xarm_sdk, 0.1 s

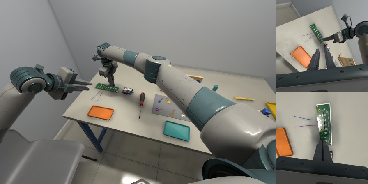R 784 -65 866, 0 0 -100, 66 -75 0, 3. L 649 69 1015, 51 -51 -69, 29 -66 70, 20. Camera 133 -26 1442, 65 -24 -72, -34 -94 0
right.set_servo_cartesian([784.0, -65.2, 865.9, 179.9, 0.2, 41.5])
right.set_gripper_position(19)
left.set_servo_cartesian([649.1, 68.6, 1014.9, 135.0, -10.5, 34.4])
left.set_gripper_position(133)

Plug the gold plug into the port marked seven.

right.set_servo_cartesian([783.9, -65.2, 861.7, 179.9, 0.2, 41.4])
right.set_gripper_position(0)
left.set_servo_cartesian([649.1, 68.6, 1014.9, 134.9, -10.6, 34.4])
